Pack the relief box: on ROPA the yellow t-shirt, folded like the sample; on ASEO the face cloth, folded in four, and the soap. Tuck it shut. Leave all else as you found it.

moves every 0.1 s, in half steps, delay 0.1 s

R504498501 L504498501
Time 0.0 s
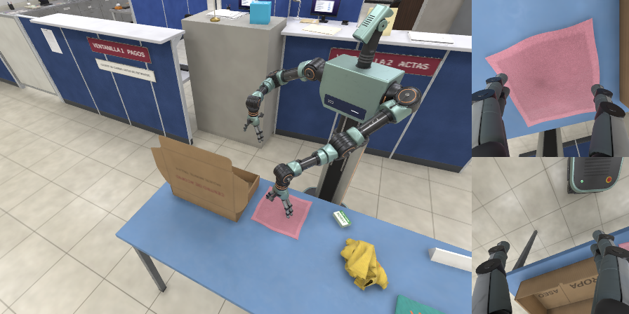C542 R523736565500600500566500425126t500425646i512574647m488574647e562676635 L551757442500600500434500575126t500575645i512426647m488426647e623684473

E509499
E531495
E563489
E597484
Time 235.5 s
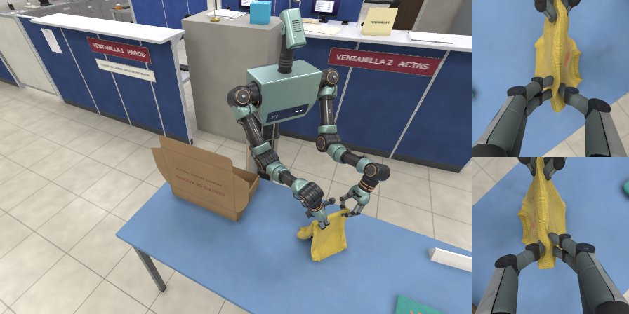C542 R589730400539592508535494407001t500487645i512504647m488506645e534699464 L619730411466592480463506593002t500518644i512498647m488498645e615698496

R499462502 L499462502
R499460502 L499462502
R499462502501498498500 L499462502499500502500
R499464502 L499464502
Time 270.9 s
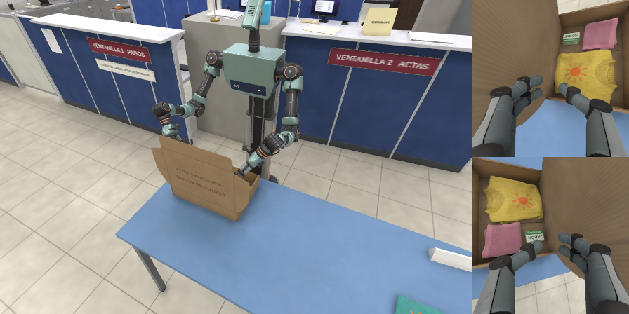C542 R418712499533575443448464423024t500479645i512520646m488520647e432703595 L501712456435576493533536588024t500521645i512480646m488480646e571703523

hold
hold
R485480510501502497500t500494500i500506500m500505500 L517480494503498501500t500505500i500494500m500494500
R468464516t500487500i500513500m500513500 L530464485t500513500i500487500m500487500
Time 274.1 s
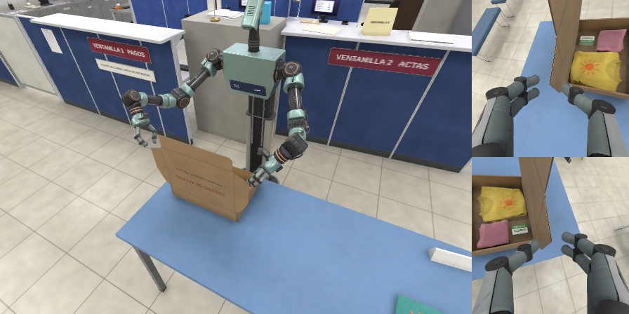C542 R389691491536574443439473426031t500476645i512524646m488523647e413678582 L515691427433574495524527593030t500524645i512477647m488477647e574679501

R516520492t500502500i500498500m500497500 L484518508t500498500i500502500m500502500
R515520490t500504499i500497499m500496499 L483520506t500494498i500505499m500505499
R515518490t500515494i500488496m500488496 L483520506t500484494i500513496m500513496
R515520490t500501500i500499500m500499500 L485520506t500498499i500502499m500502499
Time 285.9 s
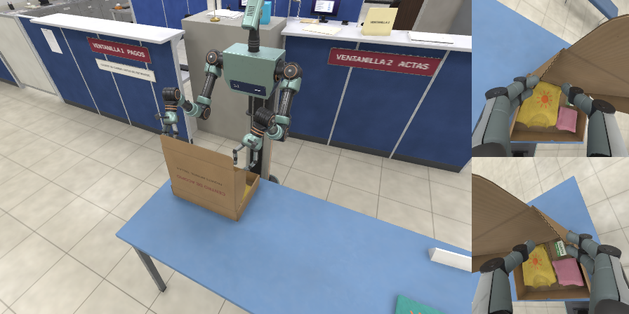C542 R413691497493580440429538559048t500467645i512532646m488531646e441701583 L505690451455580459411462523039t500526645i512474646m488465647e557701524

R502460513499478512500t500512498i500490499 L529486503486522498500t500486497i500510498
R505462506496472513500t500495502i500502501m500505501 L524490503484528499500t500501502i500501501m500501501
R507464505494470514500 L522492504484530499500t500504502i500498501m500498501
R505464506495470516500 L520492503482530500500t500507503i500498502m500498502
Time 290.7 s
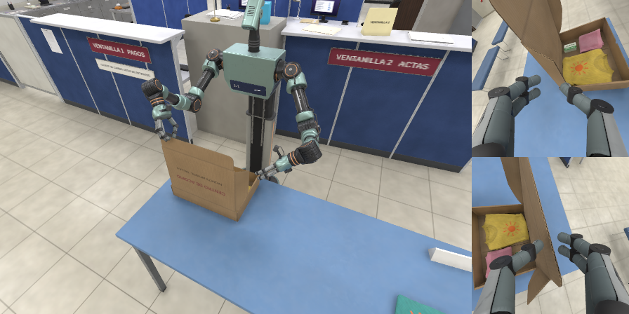C542 R423670474532575442439470427020t500482645i512518646m488519646e433676563 L525694438421561508541542581030t500524646i512477647m488477647e590684507

R508510498t500500501i500500501m500500501
Rt500502500i500498500m500498500
Rt500496502i500502501m500501501
hold
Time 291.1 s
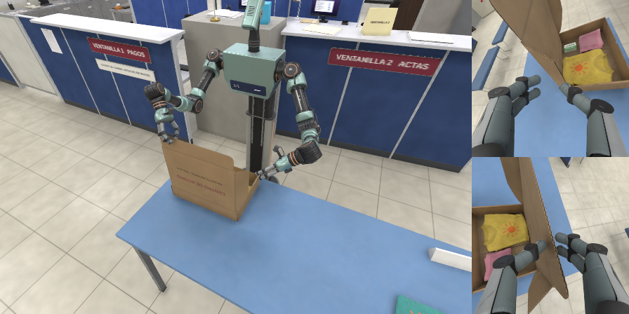C542 R425673473532575442439470427014t500485645i512515646m488516646e435677563 L525694438421561508541542581030t500524646i512477647m488477647e590684507

hold
hold
hold
R500496504
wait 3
Rt500504500i500496500m500496500
hold
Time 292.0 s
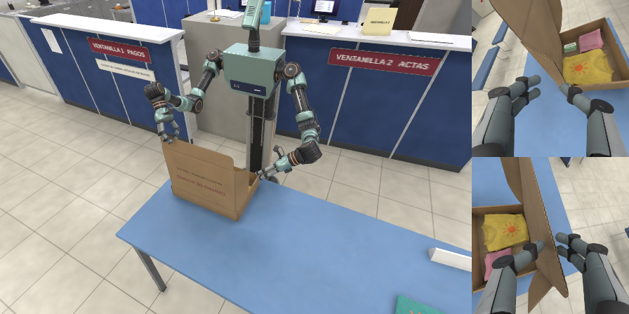C542 R425672473532575442439470427016t500483645i512516646m488516646e435677563 L525694438421561508541542581030t500524646i512477647m488477647e590684507

Rt500504500m500496500
Rt500504500i500496500m500496500
Rt500504500i500496500m500496500
Rt500504500m500496500
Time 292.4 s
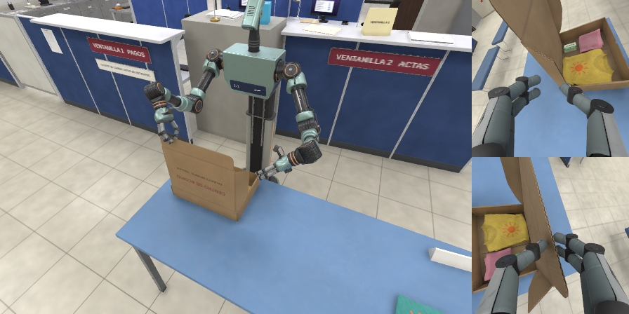C542 R425672473532575442439470427007t500488645i512512646m488511646e435677563 L525694438421561508541542581030t500524646i512477647m488477647e590684507

Rt500504500i500496500m500496500
Rt500499500i500496500m500501500
Rt500501500i500501500m500499500
Rt500507497i500496498m500494498
Rt500515493i500491495m500488495
Rt500519490i500486493m500485493
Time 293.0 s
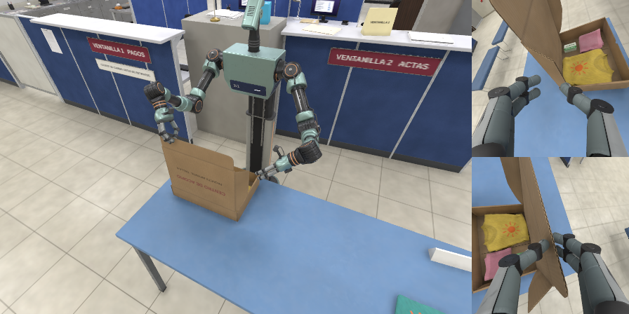C542 R425672473532575442439470427001t500491645i512509646m488509647e435677563 L525694438421561508541542581030t500524646i512477647m488477647e590684507

hold
R500498504
hold
Rm500485493
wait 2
R501498506495498503500
R504498512487496509500
R506500515481496512500
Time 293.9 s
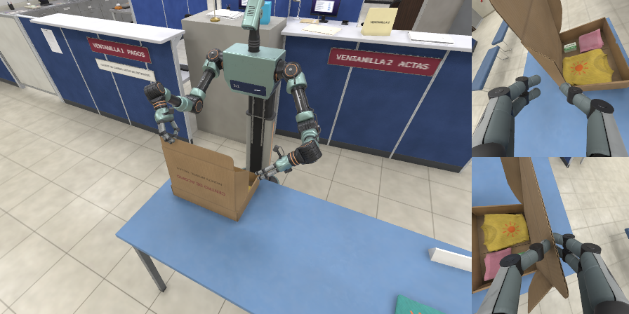C542 R425673473532575442439469427000t500493644i512508646m488508646e435678563 L525694438421561508541542581030t500524646i512477647m488477647e590684507

R506500515481498512500
R506502515483498511500
R506502515483496511500
R505504513485496510500
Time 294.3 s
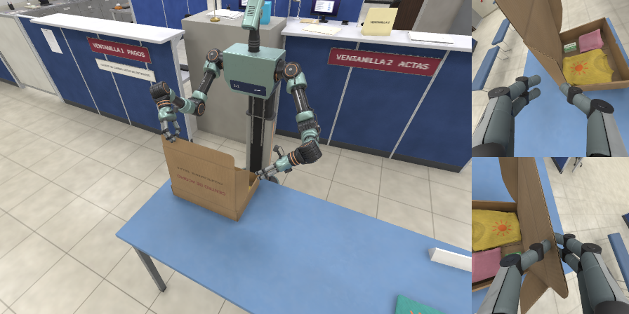C542 R426673475527569433444455431000t500493644i512509646m488507646e437685567 L525694438421561508541542581030t500524646i512477647m488477647e590684507

R505504513485496510500t500515492i500484493m500487494
R505506513485496510500
R505508513488496511500
R504508512489496510500
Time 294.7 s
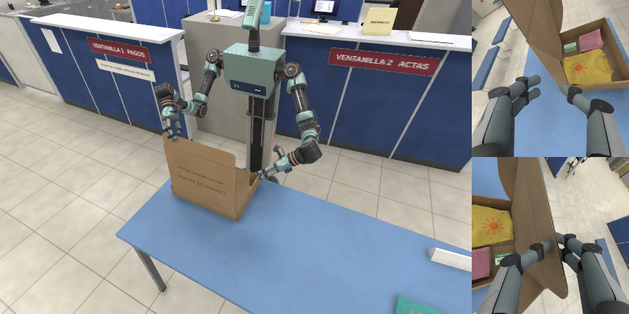C542 R427673478524563426450443435000t500493644i512511647m488507646e439691572 L525694438421561508541542581030t500524646i512477647m488477647e590684507

R504510512489496510500i500482492
R503512510489496510500
R503514510490496512500t500514493i500480491
R503516510490496512500
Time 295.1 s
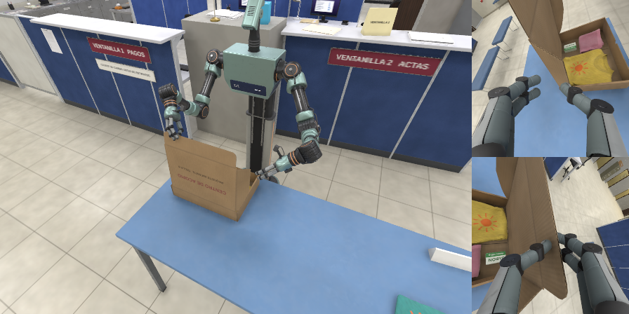C542 R428674480522558421456434439000t500494644i512512647m488507646e441696576 L525694438421561508541542581030t500524646i512477647m488477647e590684507

R503518510492496511500
R503520510491496509500
R502522508492496511500t500513494i500478490
R501524506492496511500
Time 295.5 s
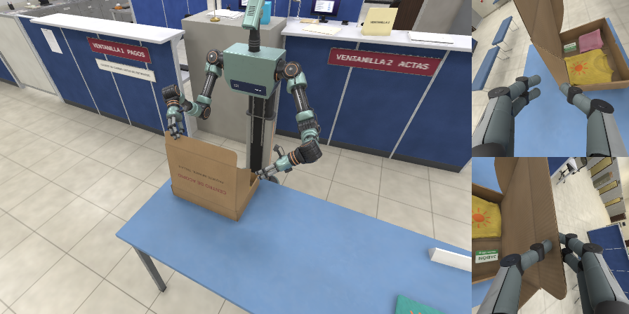C542 R429674482519553417463426444000t500495643i512513648m488507646e443700580 L525694439421561508541542581030t500524646i512477647m488477647e590684507

R501526506492496511500i500476489
R501528506494496510500
R500530504495496512500t500514493i500480492
R499532503495498512500
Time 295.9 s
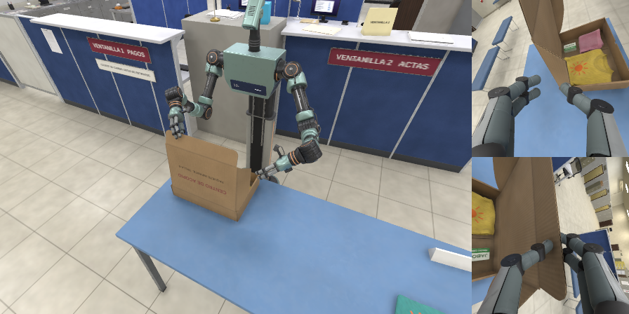C542 R430675484518547414470419450000t500496643i512515648m488508646e445703585 L525694439421561508541543581030t500524646i512477647m488477647e590684507

R499534503495498512500
R497534504493496513500
R497534504493496513500
R497536504495496512500
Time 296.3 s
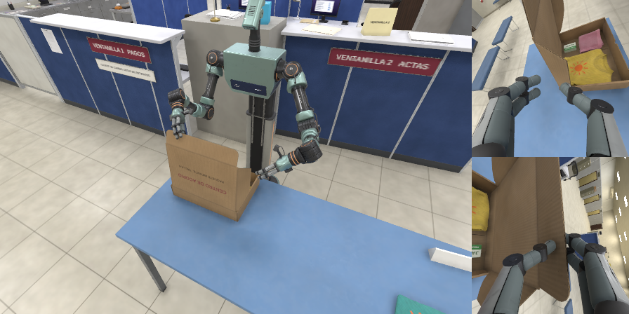C542 R431677485516542411478413455000t500500641i512519649m488511647e447706589 L526694439421561508541543581030t500524646i512477647m488477647e589684507

R496538502495498512500
R496498497503502496500
hold
R495498494
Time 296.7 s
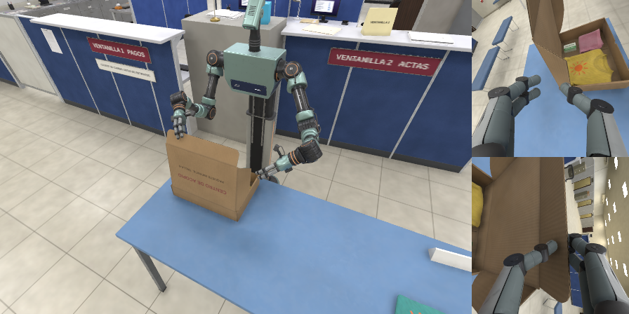C542 R432678486515538409482410459000t500501641i512520650m488511648e448708592 L526694439421561508541543581030t500524646i512477647m488477647e589684507

hold
hold
hold
Rt500509495i500477490
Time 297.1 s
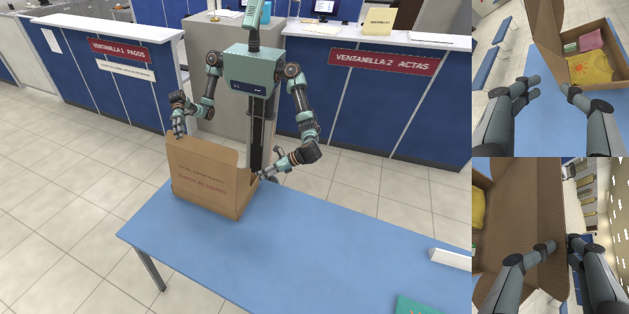C542 R431677485515540410480412458000t500500641i512519650m488510648e448707590 L525694438421561508541542581030t500524646i512477647m488477647e590684507

R498504501495498503500t500512493i500475489m500482491
R496502502488500504500t500513492i500474488
R497504504483500506500
R498504505481500507500
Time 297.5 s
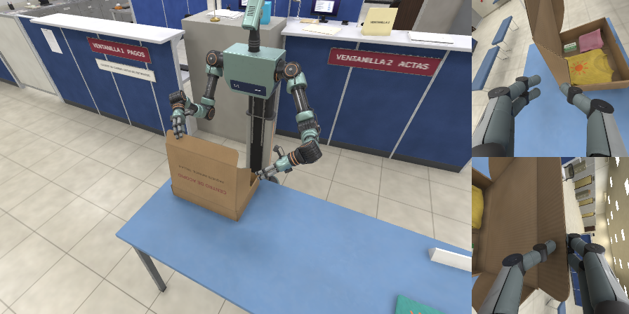C542 R431677485515537408481410460000t500500641i512519650m488510647e448708592 L525694438421561508541542581030t500524646i512477647m488477647e590684507

R498502505480500510500
R497502504480500510500
R499502503480498510500
R500500504480498510500
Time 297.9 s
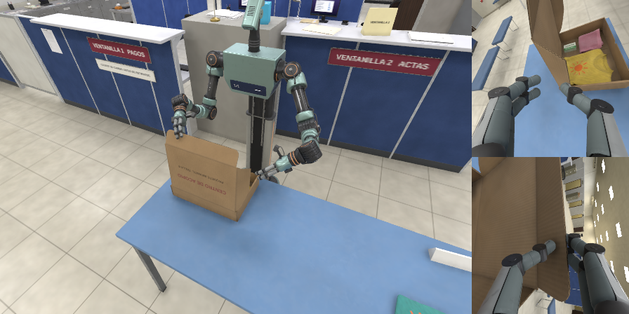C542 R431678485512527405486405471000t500499641i512519650m488510647e451711597 L525694438421561508541542581030t500524646i512477647m488477647e590684507

R500500504479500511500
R500500504478500509500
R501500506478500509500
R502504508479500511500
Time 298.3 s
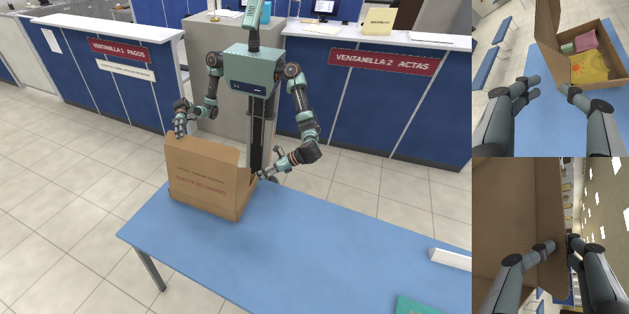C542 R431679485512516402491402483000t500499641i512518649m488510647e453713602 L525694438421561508541542581030t500524646i512477647m488477647e590684507

R502506508480500510500
R502506508480500510500
R504508507479500511500
R504510507480500513500
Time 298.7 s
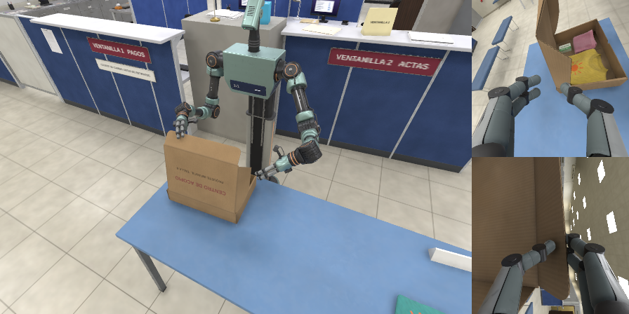C542 R431680486511505401497400495000t500499641i512518649m488510647e455715607 L525694438421561508541542581030t500524646i512477647m488477647e590684507

R504510507480500510500
R501508506480500510500
R501506506484502508500
R500500504i500475490
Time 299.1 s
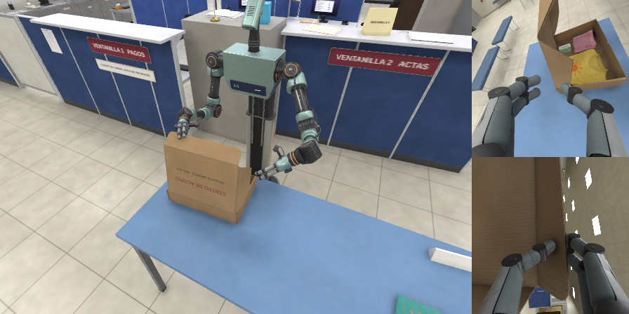C542 R432683487512493401503400507000t500499641i512518649m488510647e458716611 L525694438421561508541542581030t500524646i512477647m488477647e590684507

R500498504496500505500
hold
hold
R500498500i500476490m500484492
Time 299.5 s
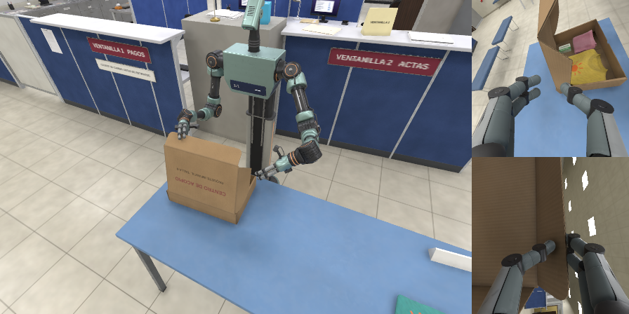C542 R432683487512491401505401510000t500499641i512518650m488510647e458716612 L525694438421561508541542581030t500524646i512477647m488477647e590684507

R498500496
R497502495496500502500t500512493i500477491m500485493
R496502493496498502500
R495502494
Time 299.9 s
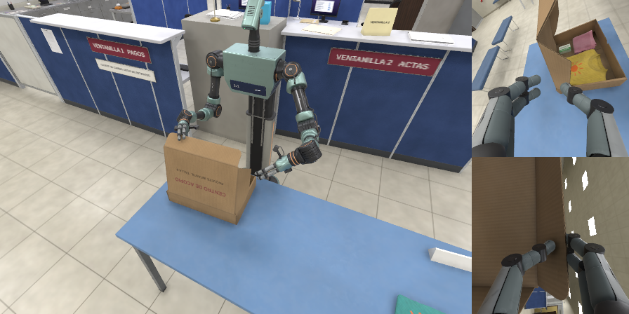C542 R431684486512491401504401510000t500499641i512518650m488510647e458716611 L525694438421561508541542581030t500524646i512477647m488477647e590684507

R495506494
R496508493497500504500
R495512494
R495516496499498503500
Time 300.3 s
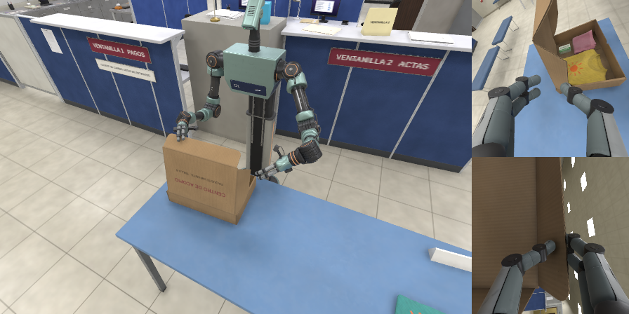C542 R431684484513490401505401511000t500499641i512518649m488510647e456715610 L525694438421561508541542581030t500524646i512477647m488477647e590684507

R495518496
R495520496
R495522494500498500500i500478491
R495522494i500479492
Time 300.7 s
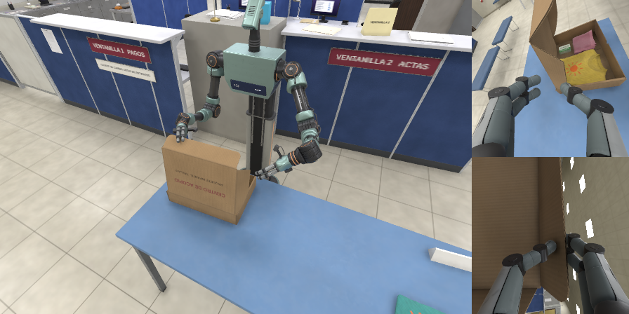C542 R430685483514489402506401512000t500501640i512518649m488511647e456715609 L525694439421561508541542581030t500524646i512477647m488477647e590684507

R495524494
R495522494
R495524494
R495522496503498501500
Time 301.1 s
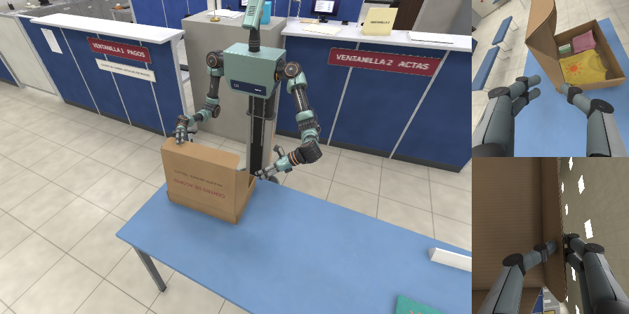C542 R430687482515488402506401513000t500501640i512517649m488511648e455715608 L525694438421561508541542581030t500524646i512477647m488477647e590684507

R495522496
R496522497i500482493m500482492
R496522497500500500500
R496524497
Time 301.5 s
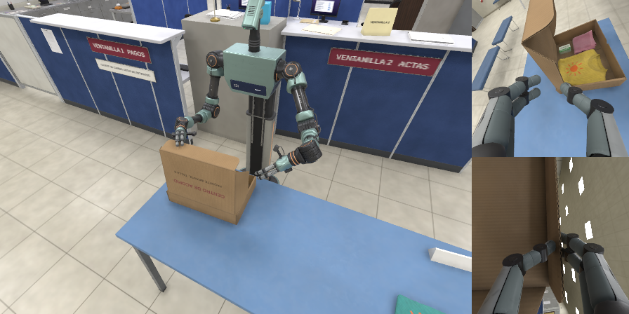C542 R429689481516488402506401514000t500501640i512516649m488512648e455715607 L525694438421561508541542581030t500524646i512477647m488477647e590684507

R495522496500498500500
R495522496i500484494m500480491
R495522496
R495522496502500499500
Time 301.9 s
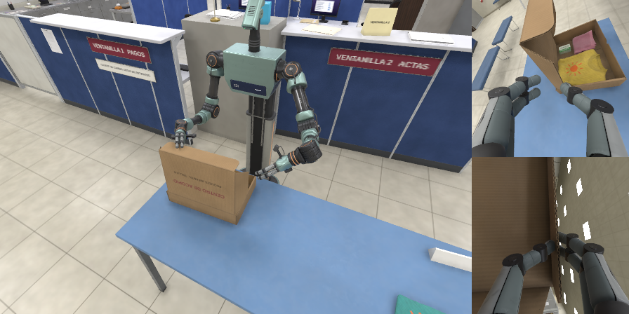C542 R429692480517486402507401516000t500500641i512515648m488513648e454714606 L525694438421561508541542581030t500524646i512477647m488477647e590684507

R495522496500498500500
R495522496t500512493i500486495
R495518496
hold
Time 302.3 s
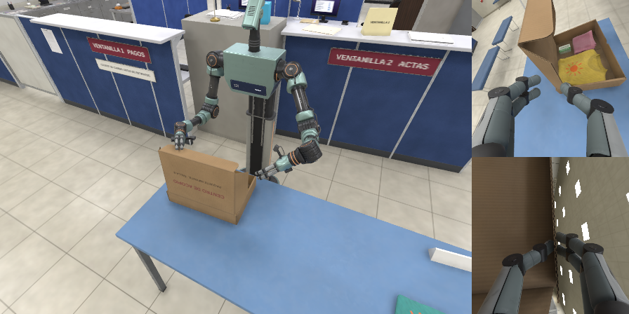C542 R428694478518484403508402517000t500500641i512514648m488514648e453714605 L525694438421561508541542581030t500524646i512477647m488477647e590684507

hold
hold
R499516503
R498520501
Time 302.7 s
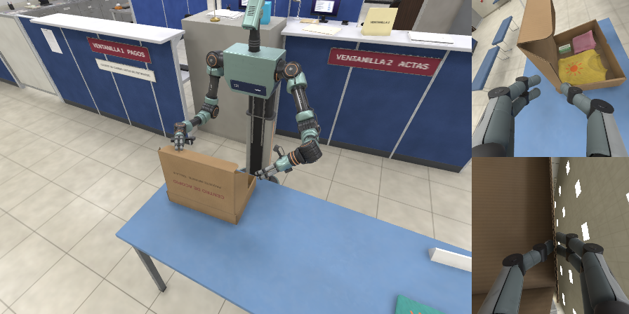C542 R428694478518484403508402517000t500499641i512514648m488514648e453714605 L525694438421561508541542581030t500524646i512477647m488477647e590684507

R497524499
R497524499t500513491i500488496m500477490
R497524499
R496526497
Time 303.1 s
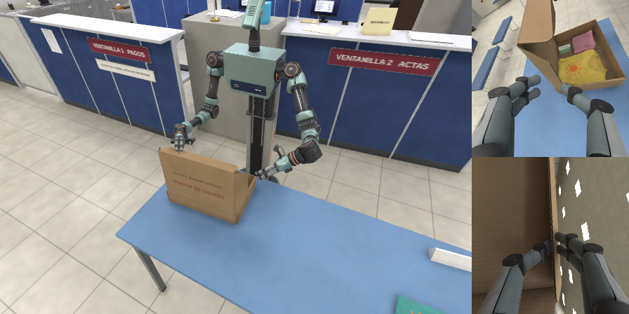C542 R428696477518484403508402517000t500499642i512514648m488516648e453714605 L525694438421561508541542581030t500524646i512477647m488477647e590684507

R496526497
Rt500514491i500489496m500477491
hold
hold
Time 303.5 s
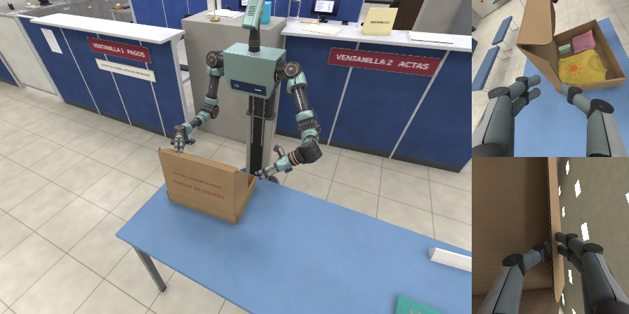C542 R427697477518484403508402518000t500499642i512514648m488517648e453714604 L525694438421561508541542581030t500524646i512477647m488477647e590684507

R500504504508500498500t500510494i500493498m500484495
R500492504510500497500t500502499i500498500m500496499
R501482506512500496500t500499500i500501500m500501500
R503478505511498495500t500497500i500502499m500503500
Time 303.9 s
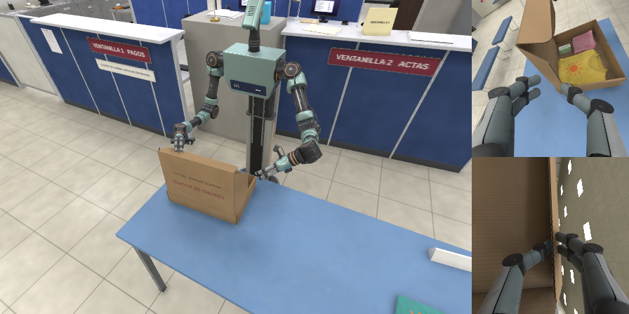C542 R427695477517487402507401514001t500499642i512516649m488517649e453714604 L525694438421561508541542581030t500524646i512477647m488477647e590684507

R503474505511498495500t500496500i500502499m500504500
R502472504511498495500t500492501i500502499m500504499
R502474504515500494500t500483502i500507497m500509498
R502476504519500493500t500483503m500504499
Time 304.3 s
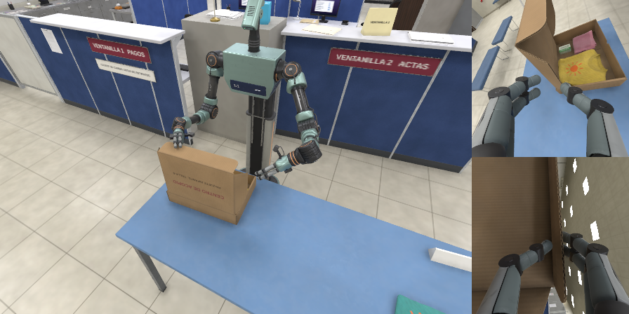C542 R428690477518494402503400507012t500493643i512522649m488522648e452713604 L525694438421561508541542581030t500524646i512477647m488477647e590684507

R499474503519500493500t500487502i500503497m500501499
R499474503519500493500
R499478503520500492500i500498499m500498499
R498480501518500491500t500498501i500498501
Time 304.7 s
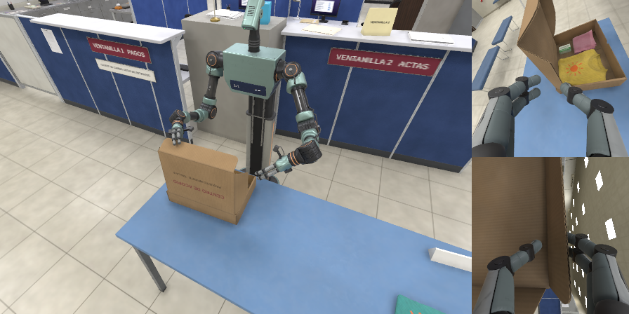C542 R428686477518507402498400492031t500478645i512526646m488524647e450712601 L525694438421561508541542581030t500524646i512477647m488477647e590684507

R498486501511500495500i500497501
hold
hold
hold
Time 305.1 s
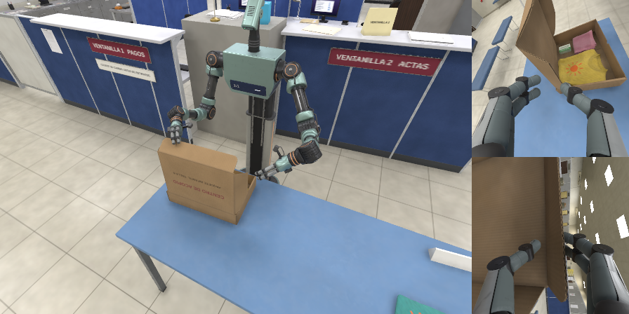C542 R428684477518513403495401485031t500476646i512523647m488523646e449711598 L525694438421561508541542581030t500524646i512477647m488477647e590684507

R503486528t500493500i500507500m500507500 L495502503t500507500i500492500m500493500
R504476552 L492508502500498500500
R502470564 L488510504
R496472563502500499500 L488510504500498500500
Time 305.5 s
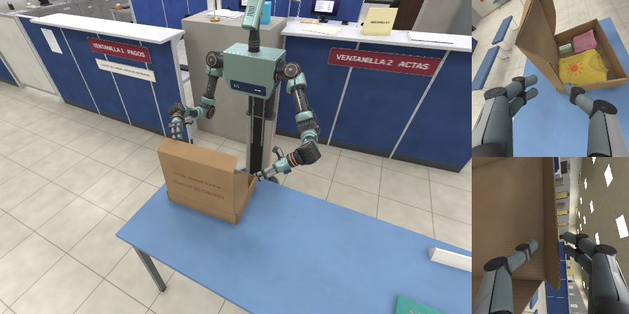C542 R428681483518513403495401485041t500470646i512529647m488529646e447712602 L524696438421561508540542581042t500530646i512471647m488471647e589685507

R483478551506498495500 L487508502500498500500
R470488538513496491500 L489508501
R459494530520494487500 L491508500500498500500
R455498525525494483500 L494506501
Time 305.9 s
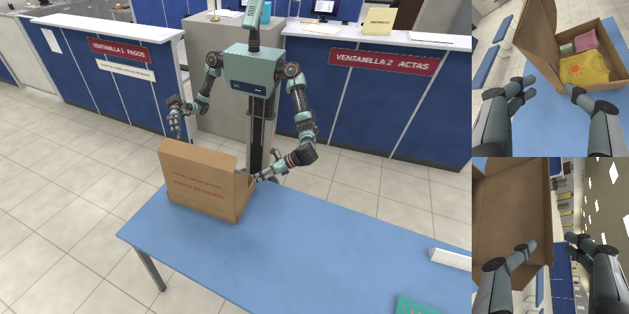C542 R424677493521520404491403478044t500469646i512530647m488530646e436710612 L522698438421561507540542582045t500531646i512469647m488470647e588686507

R450498526527494482500 L496502502
R449498528528494484500 L496502502
R451500527528492484500 L496502502500498500500
R453502526527492482500 L496502502
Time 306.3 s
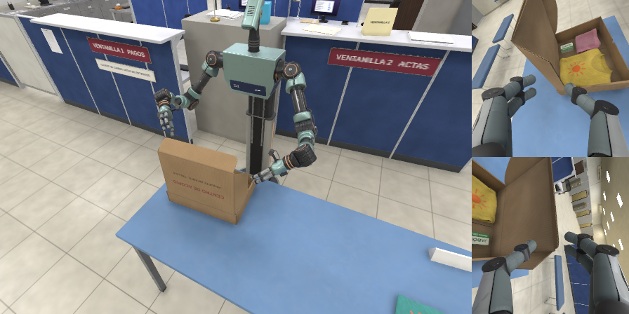C542 R413678498528535411480411459044t500469646i512530647m488530646e420701615 L521699438421561507539542582045t500531646i512469647m488470647e587687508

R454502524527494482500 L496502502
R459502521528494484500 L496504502
R466506513528494484500 L495504503500498500500
R471510504528494484500 L494506501
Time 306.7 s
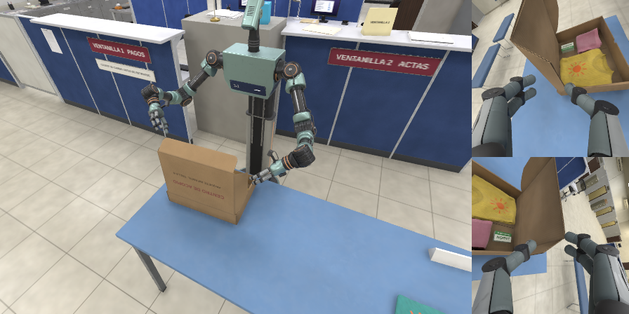C542 R404679503538547421472424441044t500469646i512530647m488530646e411693613 L520700437421561506538542582045t500531646i512469647m488470647e586687508

R469522491525494483500 L494506501
R464532478523494484500 L496506500
R465540471522494486500 L494506501500498500500
R469542466521494489500 L494506501
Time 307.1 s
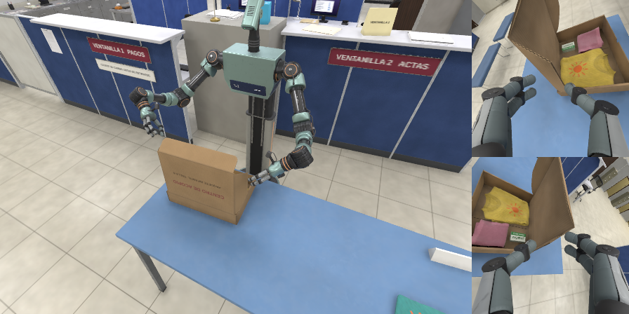C542 R397685500548555432466440427044t500469646i512530647m488530646e410687601 L518702437421561505538542583045t500531646i512469647m488470647e585688508

R472544467520496490500 L495506503
R475546468519496488500 L495506503500498500500
R483550471517496489500 L492508502
R493554474512498494500 L489510501502498499500
